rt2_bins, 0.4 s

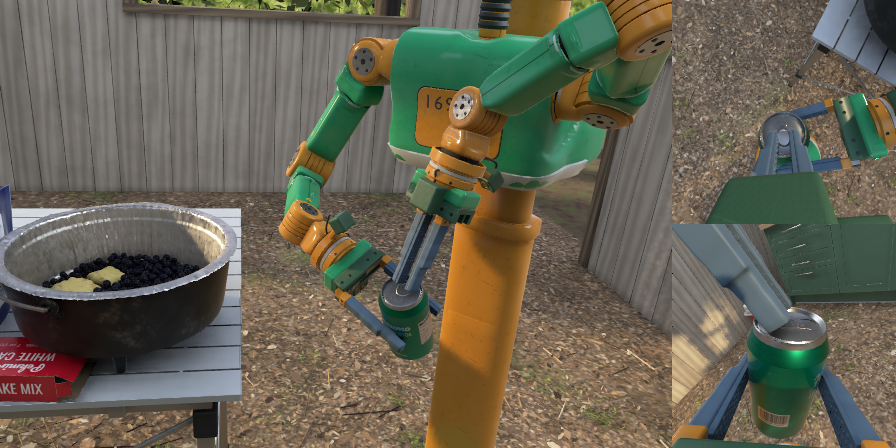R 276 42 83, 3 92 -39, 88 -20 -43, 65. L 294 33 157, 22 -19 -96, -22 -97 14, 12. Camera 925 361 508, -76 -54 -37, -60 80 5

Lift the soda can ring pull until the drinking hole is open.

0 128 128 128 128 128 128 80 132 128 131 135 156 124 235
